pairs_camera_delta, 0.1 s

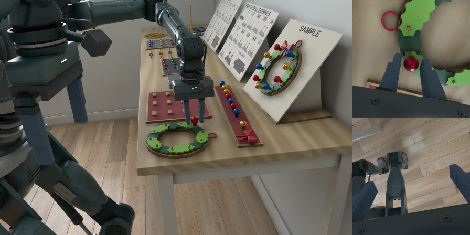R -164 22 459, 7 90 43, -11 44 -89, 110. L 54 5 926, 7 90 43, -99 13 -11, 29. Base. Camera 1253, -7 -90 -43

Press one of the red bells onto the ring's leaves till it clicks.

R: position x=+0 y=+0 z=+0 | L: position x=+0 y=+1 z=+0 rotation rx=+0.1 ry=-0.1 rz=+0.0 grip=+2 | base forward=+0 left=+0 turn_left=+0.0
